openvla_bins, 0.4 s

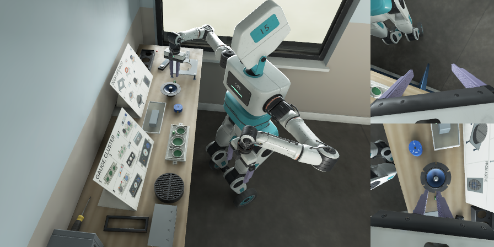R -70 -325 1723, -4 67 74, -92 -31 24, 27. L 249 217 1250, -3 66 75, 45 68 -58, 128. Base. Camera 1225, 3 -66 -75

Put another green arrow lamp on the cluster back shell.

126 118 194 128 136 137 54 128 128 128 128 128 128 255 128 128 128
